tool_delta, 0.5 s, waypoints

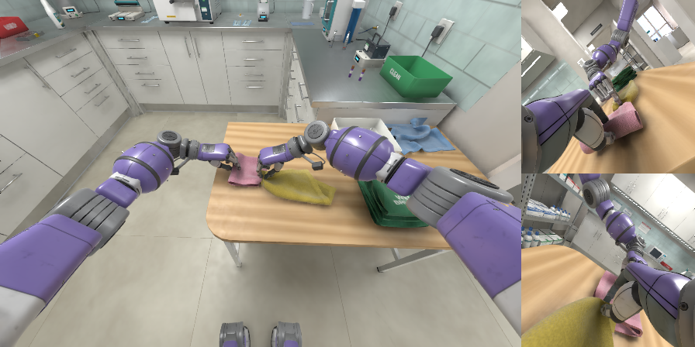R 12 475 367, -26 97 1, -97 -26 0, 0, tips 16 39 123, 17 56 125, 7 45 63, -10 43 56. L -92 480 404, 53 85 9, -85 53 3, 0, tips 15 -37 123, 16 -59 125, 6 -45 62, -10 -43 55. Base. Head 0 52. Camera 1310, 0 78 62, 100 0 0

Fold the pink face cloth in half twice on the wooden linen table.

R500500500498500500500t501511496i502488495m500499501r500500500 L500496500t501501500i500501499m500501507r500502506 B500500500
